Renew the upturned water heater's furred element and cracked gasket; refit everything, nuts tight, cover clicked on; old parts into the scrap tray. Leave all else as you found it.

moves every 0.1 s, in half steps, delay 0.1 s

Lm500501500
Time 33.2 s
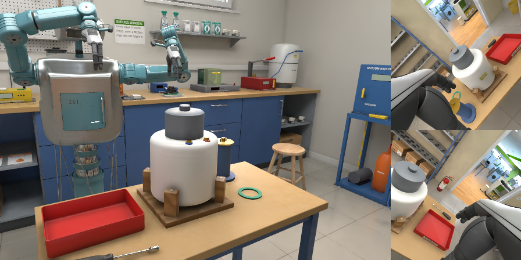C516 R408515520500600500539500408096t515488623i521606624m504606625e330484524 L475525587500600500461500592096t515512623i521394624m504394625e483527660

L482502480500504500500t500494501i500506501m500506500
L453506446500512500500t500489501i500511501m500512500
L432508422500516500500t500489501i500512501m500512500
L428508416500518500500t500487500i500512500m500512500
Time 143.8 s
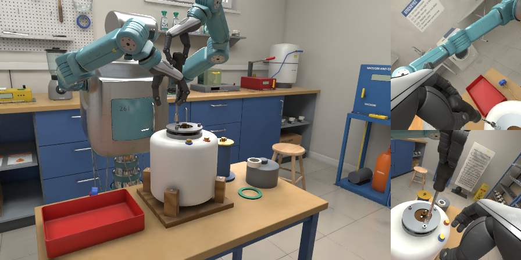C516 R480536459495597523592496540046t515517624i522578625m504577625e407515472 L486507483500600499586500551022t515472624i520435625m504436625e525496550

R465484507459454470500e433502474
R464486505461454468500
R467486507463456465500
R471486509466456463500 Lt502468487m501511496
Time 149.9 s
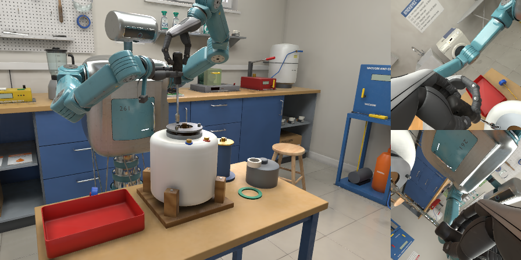C516 R485518482589504545455500589022t515529624i522565625m503568625e402544470 L486507483500600499586500551037t515479624i521428625m504428626e524496550

R488506483501514506500 L500446500t500503500
R467516453500538518500 L500440500i500499500
R451524430501554528500 L498454500
R447528425501560532500 L498476500
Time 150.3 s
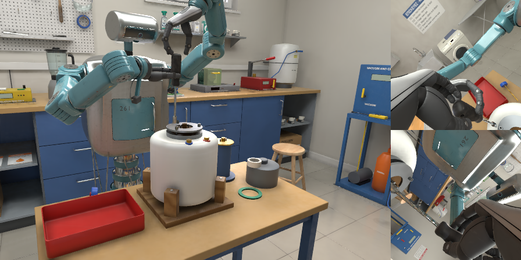C516 R483520477594510534466498594022t515529624i522565625m503568625e395546468 L486497483500600499586501551044t515483624i521424625m504424626e518491549

R453528424501562532500
R455528424501562530500
R455530426501560530500
R457536430503560530500
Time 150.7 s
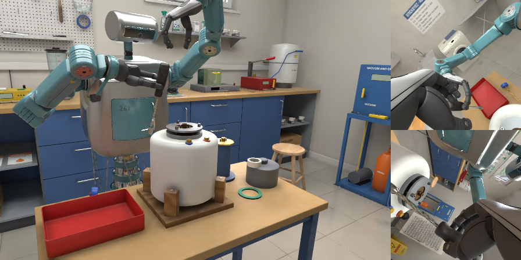C516 R472526459594532491511494599022t515529624i522565625m503568625e373547466 L486494483500600499586501551044t515483624i521424625m504424626e516489548

R464544437509560527500
R468552443512560525500e440480506
R473562448518560522500e450482507
R478572454522560520500
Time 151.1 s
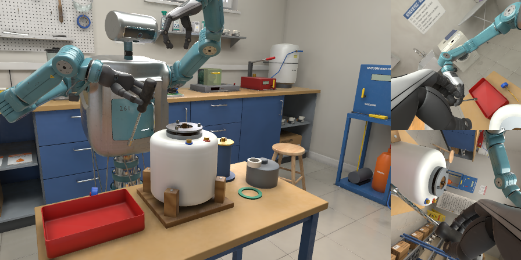C516 R463537444574551456554496584022t515529624i522565625m503568625e358543467 L486494483500600499586500551044t515483624i521424625m504424626e516489548

R485562469519546514500
R493532487511524507500
hold
hold
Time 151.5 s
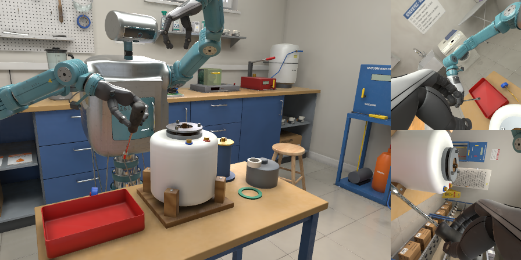C516 R459549437551563442578493562022t515529624i522565625m503568625e353542468 L486495483500600499586500551044t515483624i521424625m504424626e516489548

R500498500
hold
Lt500503501i500496501m500498500
Lt500512502i501486502m501490501
Lt500522500i502477500m502480501
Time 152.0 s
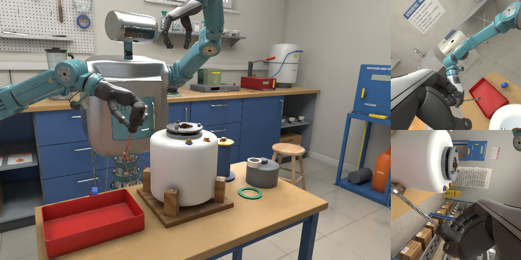C516 R459549437551564442578493562022t515529624i522565625m503568625e353542468 L486495483500600499586500551045t515483624i521423626m504424626e516489548

Lt500525498i502477498m502474500
Rt501526490m501488496 Lt500519497i502483497m502479499
hold
hold
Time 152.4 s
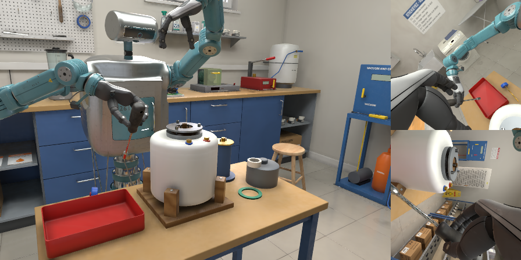C516 R459549437551564442578493562022t515529624i522565625m504568625e353542468 L486495483500600499586500551096t515509624i523397625m506398626e516489548

hold
R494536484511524507500 L504516502500502500500t500498500i500505501m500502499
R489574469523550514500 L508532503500504500500t500492501i500511501m500508499
R486592463528560515500 L515540505500506500500t500487501i500514501m500511500
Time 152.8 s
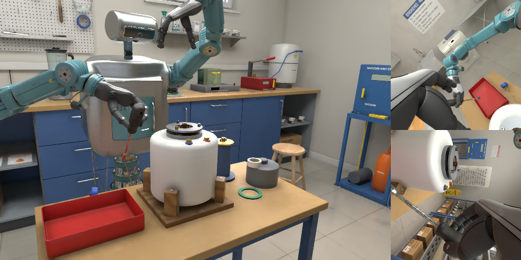C516 R458551436546566441582493557022t515529624i522565625m504568625e353542468 L486496483500600499587500550096t515512623i524395624m506395626e517490548

R486590463527562513500 L515538505500506500500t500485501i500512500m500512500
R484590461527562511500 L513536505500506500500t500487500i500512500m500513500
R484588459529562507500 L512538503500506500500t500488500i500512500m500512500
R484590459528560501500 L512538503500506500500t500487500i500512500m500512500e521516506
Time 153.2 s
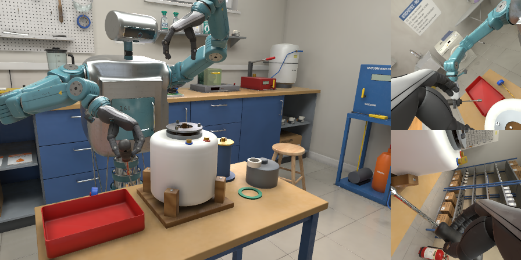C516 R454571428513581443599495514022t515529624i522565625m504568625e357547468 L489504484500600499588500547071t515496624i524411625m506408625e523495550

R484590459528560497500 L512538503500506500500t500487500i500512500m500512500
R482590458527560491500 L513536505500506500500t500489500i500512500m500512500
R480590458527560487500 L512538503500506500500t500491500i500512500m500512500
R478592458527560483500e519536514 L512538503500506500500t500491500i500512500m500512500
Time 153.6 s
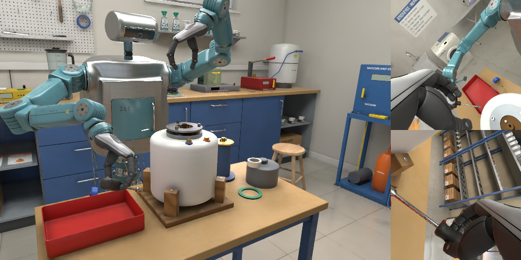C516 R449591420493591460595494470022t515529624i522565625m504568625e362555469 L492512485500600499591500542042t515482624i524426626m506423625e528500551

R478592458526562481500e521534514 L513538505502506500500t500491500i500506500m500511500
R478590458526562481500 L513538505502506500500t500492500i500504500m500505500
R478592460525560484500 L514538503500506500500t500496500m500504500
R478588460523558484500 L514538503500508500500t500500499i500502500m500501500
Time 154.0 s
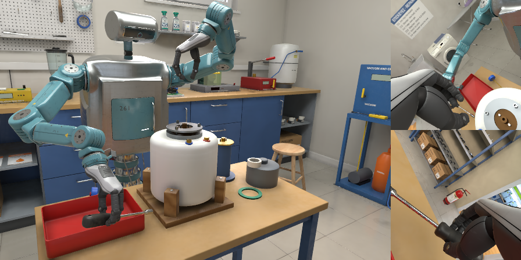C516 R444611412492598483571494430022t515529624i522565625m504568625e367563472 L494520485500600500592500539021t515472625i524436626m506436625e531505552

R481582466521552484500 L513536505500506500500t501492497i499505498m500505498
R488566475515536489500 L513538505500506500500t500498500i500501500m500501500
R495552486507518493500 L512538503500506500500t501492499i499504499m500504499
R497542494502508498500 L512538503500506500500t501484495i499508498m500507497
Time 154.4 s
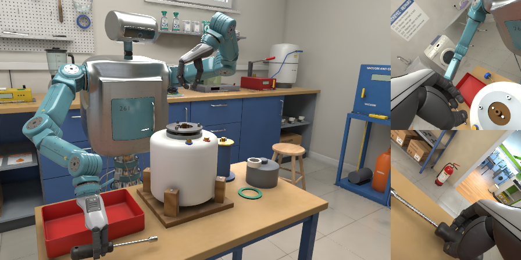C516 R440628405499600499542500409022t515529624i522565625m504568625e376568475 L497528486500600499594500534012t516466623i523440625m506439624e534510553

R498534498t502520494i499486496m501491497 L513536505500506500500t500502501i500498501m500498501
R500518500t500507498i499495499m500497499 L513536505500506500500i501495501m500496501
Rt500499500i500501500m500501500 L512538503500506500500e509516507
R502500500t500499500i500501500 L512538503500506500500e509514507
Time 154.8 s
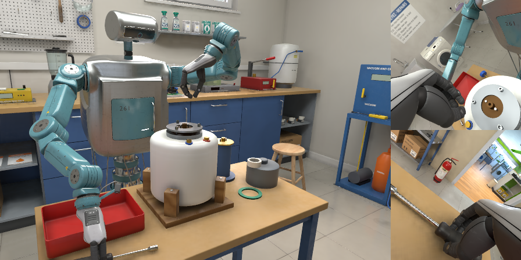C516 R440635405500600500538500408023t515528624i522565625m504568626e379570476 L500536487500600499595500530008t516463623i523440625m506440625e536515554

Rt500499500i500502500m500502500 L513538505500506500500
Rt500498500i500502500m500502500 L512538503502506500500
Rt500494500i500506500m500506500 L512538503502506500500
Rt500490500i500509500m500508500 L512538503500506500500
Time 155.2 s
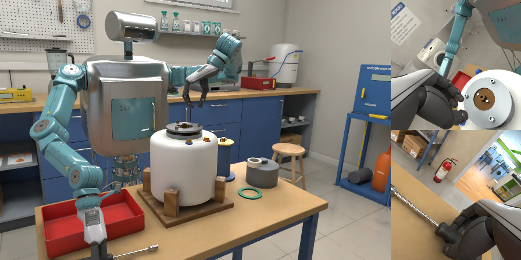C516 R440635405500600500538500408028t515526624i521567626m504571626e379570476 L503544487500600500597500526016t515468624i524437625m506438625e538519556

R498492500t500492500m500505500 L515538505500506500500
R500452500 L515538505500506500500
R502412504502498498500t501499500 L512536503500506500500
R520398522509488491500e470468479 L508536503500506500500
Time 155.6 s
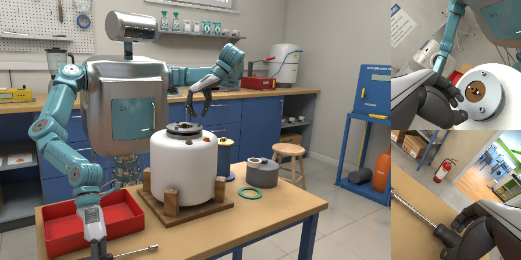C516 R440631405500600500538500408044t514517624i522576626m504577626e378570475 L506552488500600500598500521016t515468625i524437625m506438625e539524556

R538410545519480486500e480470482 L506534501
R549414554524476482500 L504534502
R551416555524474480500 L502530500
R553414555524474480500 L500518500
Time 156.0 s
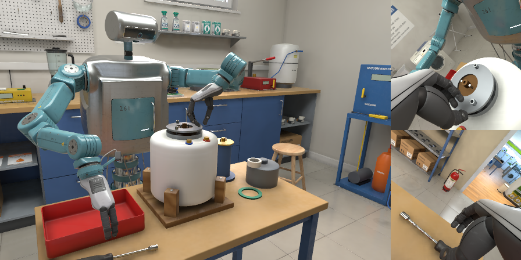C516 R447612412508599511549505413044t515517624i521576626m504577626e373564472 L507560488500600500598500519016t515468625i524437625m506438625e540528557

R549422554522474482500
R531450533515484489500 L500502500
R511482513
hold
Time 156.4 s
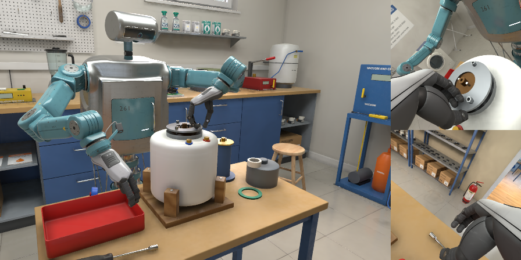C516 R457596423517595526564510424044t515517624i521576626m504577626e375560470 L507562488500600500598500519016t515468625i524438625m506438625e540529557

hold
R500502498
R511484511506494495500 L487502509
R531450533515484489500 L462502528e514498523
R547424550520476482500 L466502547
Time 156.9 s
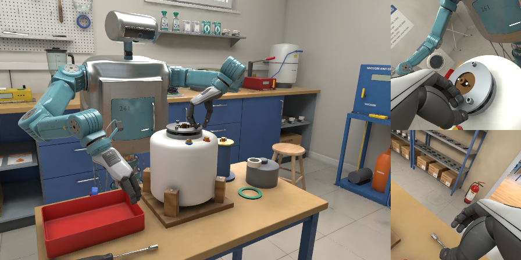C516 R458595424518594529565510425044t515517624i521576626m504577626e376560470 L506562489500600500598500519015t515468625i524439625m506438625e540529558

R553416555522474482500 L500500560
R554416557524474482500 L528500546
R551416555524476480500 L549500503t505494499m500500501
R551418555524476480500 L541502468t501498499i500508498
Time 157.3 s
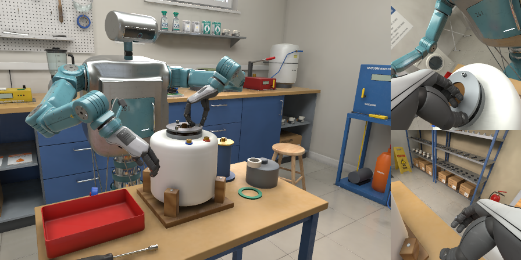C516 R469578435523585547579511440044t515517624i521576626m504577626e383555469 L505562498500600499598500519021t515470625i524430627m506438625e545530566

R555418555522474482500 L509502447i499515497
R557420555522474482500 L478504460t499501500i498518496
R555420555524474482500 L454502498i497519496m500501499e495496492
R553420555524474482500 L465500535i497515496e517496529
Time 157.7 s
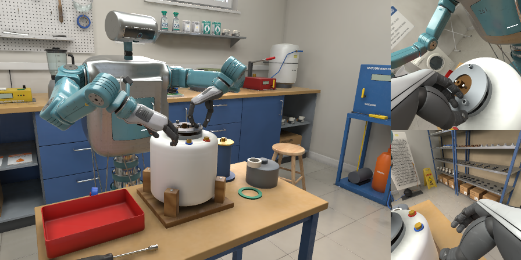C516 R481560448525573564590508457044t515517624i521576626m504577626e395549469 L506562490499600500598500518018t516468624i525432626m506439625e541529559

R554418557522476480500 L500500558t501498500i499503499e529500551
R543436546517482484500 L528500544t506494499i500495501
R520468524509490493500 L548500501t505494499i501493502m500499501
R504494504 L536500460t501498500i501494502
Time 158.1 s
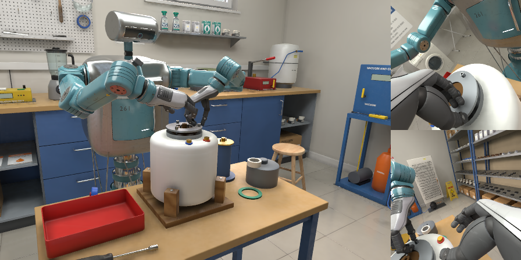C516 R491543459521559578596500474044t515517624i521576626m504577626e408540472 L505562499500600500598500519014t514470625i523443623m506439625e545529566

L504500437
L476504454m499508498
L453502494t499501500
L461500538i499501500e517500529
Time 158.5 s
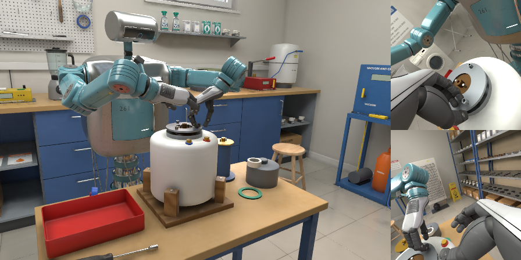C516 R492542459520557580597500475044t515517624i521576626m504577626e409539473 L507562490500600500598500518016t516468624i524437625m506438625e541529559

L498500558e529500553
L530500543t507495499m500499500e522500544
L549500503t506494499
L541502468t502498500
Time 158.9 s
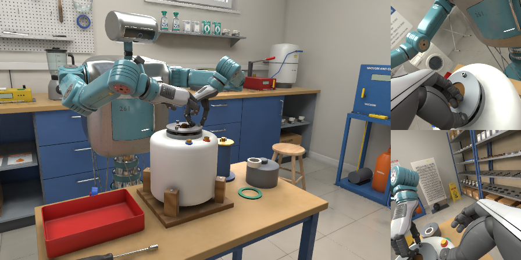C516 R492542459520557580597500475044t515517624i521576626m504577626e409539473 L505562498500600499598500519020t514470624i523431627m506439625e545529566

L511502445i500514497
L480502460t499501500i499517496m500504499
L454500498i498518495m500501500
L465500535i497514496
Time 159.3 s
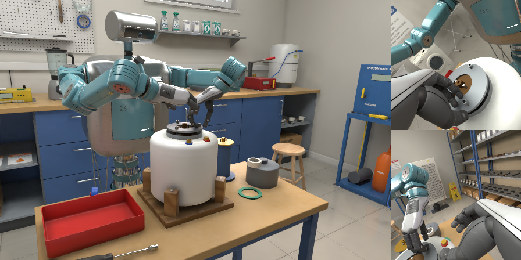C516 R492542460520557580597500475044t515517624i521576626m504577626e409539473 L506562490500600500598500518019t516468624i525432627m506438625e541529559

L500500558t501498500i499503499e529500553
L530500543t506494500i500496502
L548498501t505494499i501493502
L536500460t501498500i501495502
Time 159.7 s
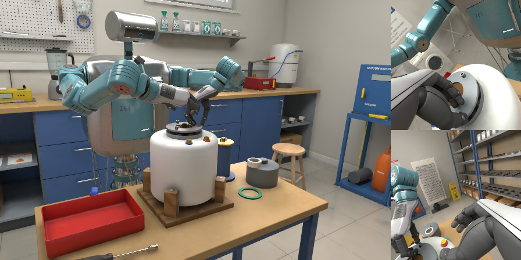C516 R492542460520557579597500475044t515517624i521576626m504577626e409539473 L505562499500600500598500519014t514470625i523443624m506438625e545529566

L504502437500500500500
L474504456m499508497
L453500496t500501500i498504499m500502499
L461500538
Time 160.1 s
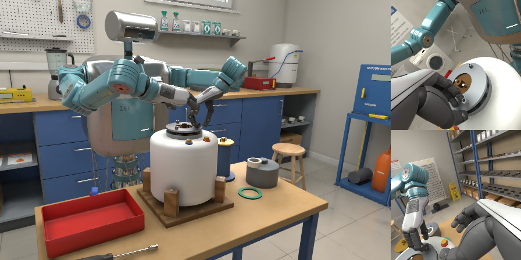C516 R492542459520557579597500475044t515517624i521576626m504577626e409539473 L506562490500600500598500518016t515468625i524438626m506438625e541529559

L500498558e529500553
L530500545t506495499
L548498501t505494499i500499500
L536500460t501498500
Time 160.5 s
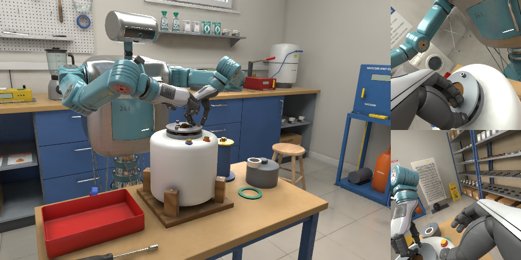C516 R492542460520557579597500475044t515517624i521576626m504577626e409539473 L505561499500600500598500518017t514470624i523438625m507438625e545529566

L504502437
L474504456m499508498
L451502497i499504499m499502500
L461498538e517498531
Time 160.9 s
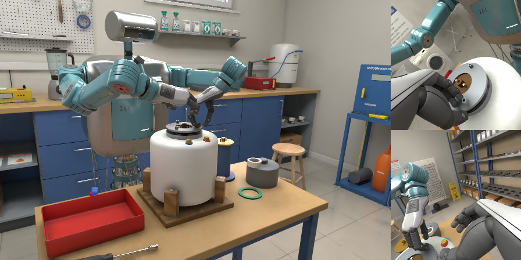C516 R492542459520557580597500475044t515517624i521576626m504577626e409539473 L507562490500600500598500518016t515469624i524436626m507438625e541529559

L500498560m500499500
L530500545
L548500501t506494499
L536500460t501498499
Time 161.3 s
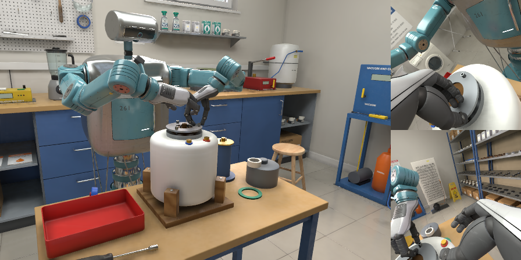C516 R492542460520557579597500475044t515517624i521576626m504577626e409539473 L505561499500600500598500518017t514470625i524438625m506438625e545529566

L504502439
L474502458t499501500m499508498
L451500497m500502499
L461500538m500501500e519498530
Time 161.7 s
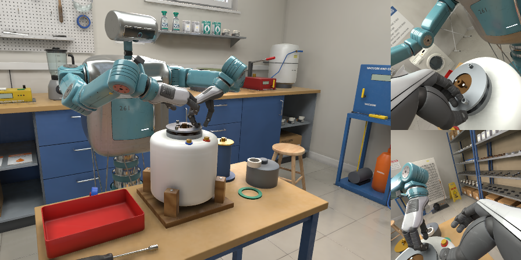C516 R492542459520557580597500475044t515517624i521576626m504577626e409539473 L507561490500600500598500518016t515468624i524437625m506437625e541529559

L500500558m500499500
L530500545t507497500
L549498503t508494499
L537500462t502498500
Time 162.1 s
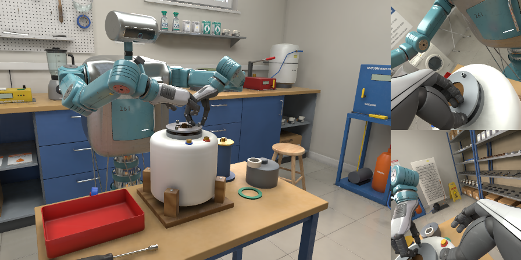C516 R492542460520557579597500475044t515517624i521576626m504577626e409539473 L505561498500600500598500518018t513470624i524438625m506438625e545529566

L504502437
L487502447m499508498
L489500471i499505499
Li500501500m500501500
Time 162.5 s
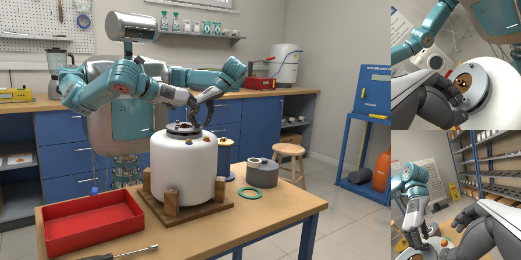C516 R492542459520557579597500475044t515517624i521576626m504577626e409539473 L507561489500600500598500518017t516469624i524437625m506437625e540529558

hold
hold
L476500518
L457500538e519500530
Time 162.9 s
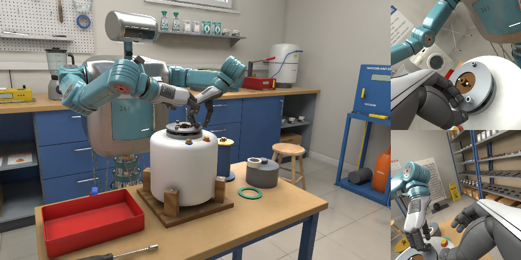C516 R492542460520557579597500475044t515517624i521576626m504577626e409539473 L507561488500600500598500518016t516469624i524438625m506438625e540529557

L481500556
L517500557
L541500526t510495500
L548498481t503497499
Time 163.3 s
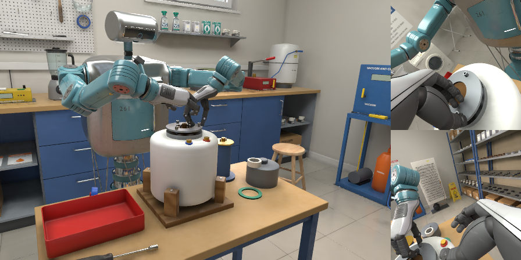C516 R492542459520557580597500475044t515517624i521576626m504577626e409539473 L504561498500600500598500518018t513471625i524438625m506438625e545529565

L519502448t501499500
L490502441t499500500
L461500474m500505498
L450500519m500501500e507496513
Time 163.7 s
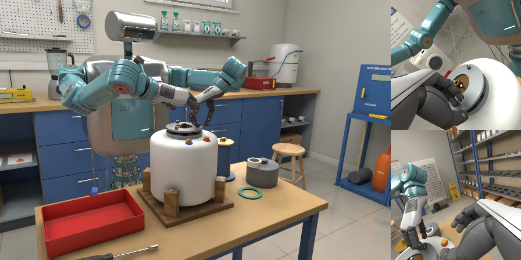C516 R492542460520557579597500475044t515517624i521576626m504577626e409539473 L508561491500600500598500518017t516468624i525436626m506437625e541529559

L479500550
L517500557
L541500526t509494500
L548498479t503497500
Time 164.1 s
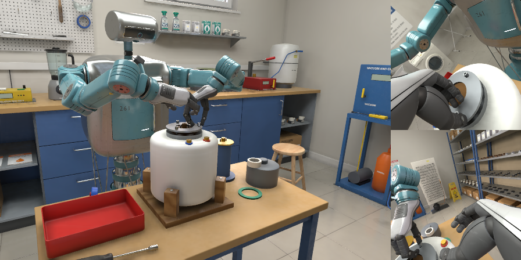C516 R492542459520557580597500475044t515517624i521576626m504577626e409539473 L504561498500600500598500518018t513471625i524437625m506438625e545529565

L519502448t501499500
L494502440
L486500457m500504498
hold
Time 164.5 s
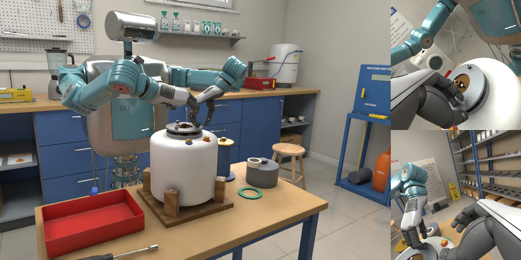C516 R492542459520557579597500475044t515517624i521576626m504577626e409539473 L508561490499600500598500518017t516468625i524436626m506437626e541529559

Lm500500499
Lm500499501
Lm500499501
L497502510
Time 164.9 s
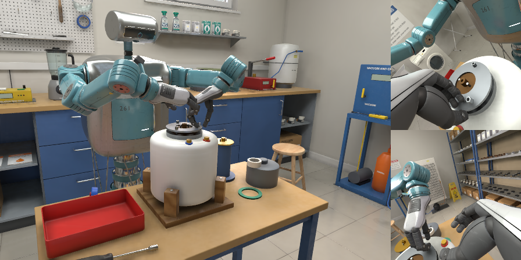C516 R492542460520557579597500475044t515517624i521576626m504577626e409539473 L507561488500600500598500518015t516468625i524437625m507438625e540529557

L491502533e519498530
L492500539500486500500
L496498524500460500500
L503500508500440500500
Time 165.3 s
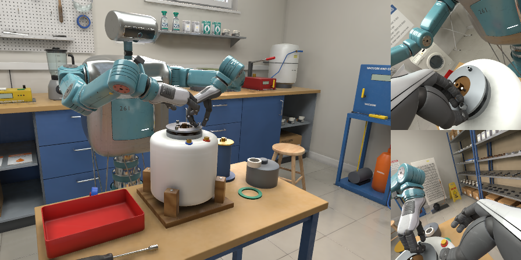C516 R492542460520557579597500475044t515517624i521576626m504577626e409539473 L506561493500600500598500522016t516468625i524437625m507437626e543528563

L504500502500434500500
L502500502500450502500t499494500i500505500m500506500
L500500502500476502500
Li500505500m500506500
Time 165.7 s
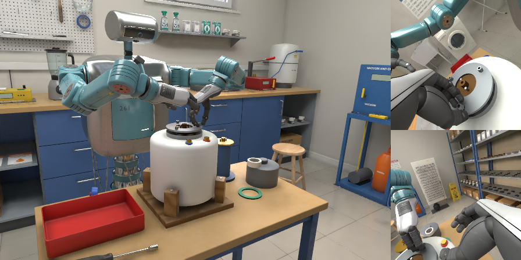C516 R492542460520557580597500475044t515517624i521576626m504577626e409539473 L506561495500600500580500559014t516468625i524438625m507438626e548528573

Lt500494500i500506500m500506500
L502500500500500500500t500495500i500506500m500501500
Lt500498500i500506500
Lt500496498i499502499m500504498
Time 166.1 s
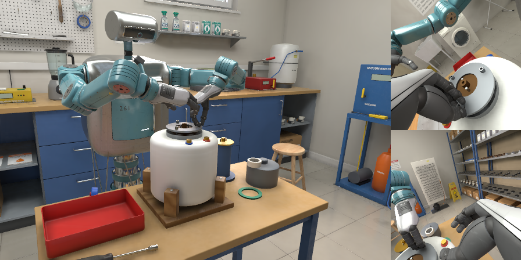C516 R492542459520557580597500475044t515517624i521576626m504577626e409539473 L506561495500600500579500562003t515462625i524444626m507444626e548528573

Lt501492497i498503498m499507497
hold
L500500500i499504498
L500500500500476500500m500505498
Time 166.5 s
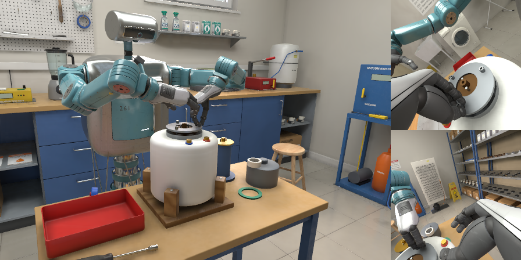C516 R492542459520557580597500475044t515517624i521576626m504577626e409539473 L507561495500600500579500562001t515460624i524445626m506445626e548528573

L500500500500436500500e511478535
L498492502500430500500m500504499
L498480502498460500500t500492498i499505499
L500482500t500491497
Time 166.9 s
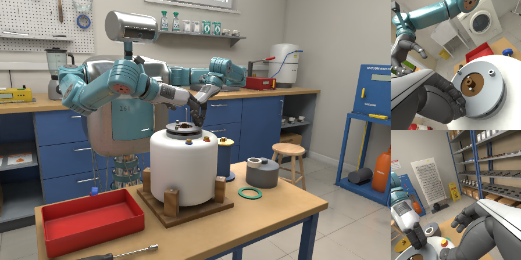C516 R492542460520557579597500475044t515517624i521576626m504577626e409539473 L506561495500600500554500584000t515460624i524445625m506446626e550525578

L502490500t500492497m500504498
Lt500493498
Lt500494498
hold
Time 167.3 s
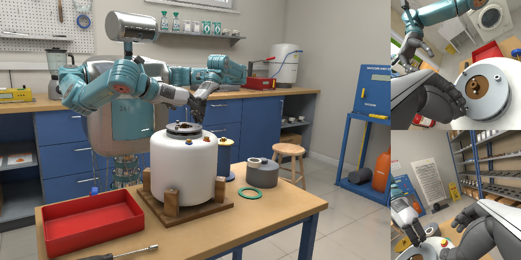C516 R492542460520557579597500475044t515517624i521576626m504577626e409539473 L506558495500600500550500587000t515460624i525445626m506446626e550523579

L492500503
L463500514500502500500
L430500525500506500500
L411500533500508500500
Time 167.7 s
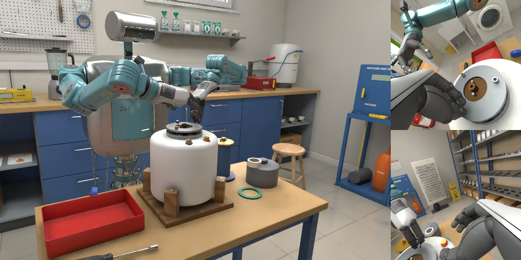C516 R492542459520557579597500475044t515517624i521576626m504577626e409539473 L504558496500600500550500586000t515461625i525445626m506446626e550523579

L409498535500508500500t500492497
L409500535500508500500t500491497i498505498e490484475
L415502534502508502500t500490497e487484471
L430516527502506502500e489496473
